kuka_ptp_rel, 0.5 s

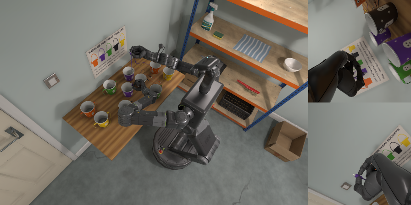R joints 78 0 -46 109 6 -83 133, 501 119 1352, 50 87 0, 87 -50 0, 0, tips 18 35 107, 19 55 108, 6 46 62, -10 43 56, -22 41 51. L joints 97 39 -121 130 -13 -75 29, 505 112 1020, 91 37 -19, -37 93 0, 0, tips 18 -40 106, 20 -51 108, 6 -45 64, -10 -42 57, -22 -41 52. Torso joints 305. Base. Camera -79 730 2143, 26 -45 -85, -80 -60 7

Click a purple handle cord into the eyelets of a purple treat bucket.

R: GRIP(0.0)
